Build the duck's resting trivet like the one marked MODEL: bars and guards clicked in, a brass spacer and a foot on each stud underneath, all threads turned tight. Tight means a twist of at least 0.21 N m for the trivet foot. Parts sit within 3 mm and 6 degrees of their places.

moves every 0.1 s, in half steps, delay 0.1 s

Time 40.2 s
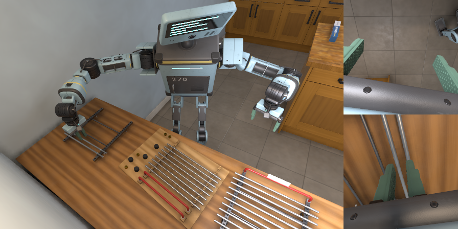C546 R357708421498600500446499416018e367643496 L601696419500600500430500572110e647666476

R627492472504502501500
R627492472504504501500e521484446
R627492472503504503500e527480442
R627490472501504503500e533480436
R629494472502504501500e539482431
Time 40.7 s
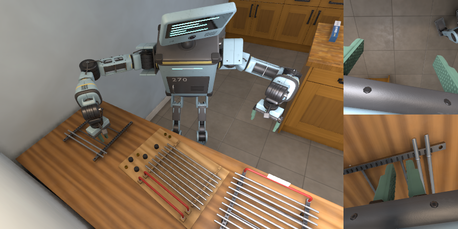C546 R392706413495600503444500417018e372639484 L601696419500600500430500572110e647666476

R626498473502504501500
R626498473503504503500
R627494470501504503500
R629500472501504503500e572492423
R628502474502504501500e583490425
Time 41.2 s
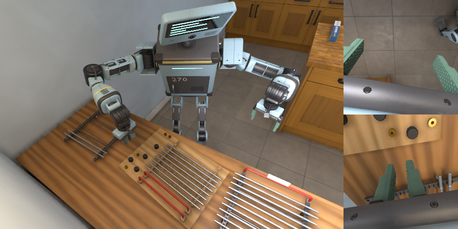C546 R426704406492600505441500420018e386636463 L601696419500600500430500572110e647666476

R626500473502504501500
R627502472
R627504472501502503500
R626504473501502503500
R628502474502502501500
